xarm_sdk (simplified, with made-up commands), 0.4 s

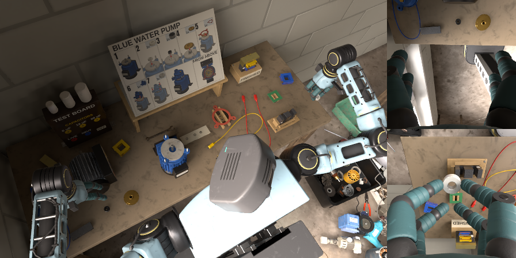R 293 -562 1034, 1 -1 -100, 0 100 -1, 21, tips 19 -18 131, 19 19 131, -19 11 129, -19 -11 129. L 291 386 1104, 0 0 -100, 0 -100 0, 112, tips 19 66 131, 19 -66 131, -19 -66 131, -19 66 131. Base. Camera -33 219 2009, 38 -25 -89, -48 -87 4
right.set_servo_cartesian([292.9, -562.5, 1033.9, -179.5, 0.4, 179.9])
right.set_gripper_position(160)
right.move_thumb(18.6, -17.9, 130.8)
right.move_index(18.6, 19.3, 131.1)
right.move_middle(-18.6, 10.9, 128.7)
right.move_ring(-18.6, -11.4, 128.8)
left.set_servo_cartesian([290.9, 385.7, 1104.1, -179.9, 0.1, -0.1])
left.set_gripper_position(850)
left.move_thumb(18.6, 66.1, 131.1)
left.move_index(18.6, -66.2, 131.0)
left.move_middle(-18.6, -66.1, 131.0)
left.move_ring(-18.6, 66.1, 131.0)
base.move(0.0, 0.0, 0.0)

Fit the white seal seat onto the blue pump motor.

right.set_servo_cartesian([311.4, -447.9, 1040.1, -180.2, 0.1, 180.0])
right.set_gripper_position(46)
right.move_thumb(18.6, -11.4, 129.3)
right.move_index(18.6, 8.8, 128.1)
right.move_middle(-18.6, 9.2, 127.9)
right.move_ring(-18.6, -9.8, 128.0)
left.set_servo_cartesian([291.0, 385.8, 1104.1, -180.0, 0.1, -0.1])
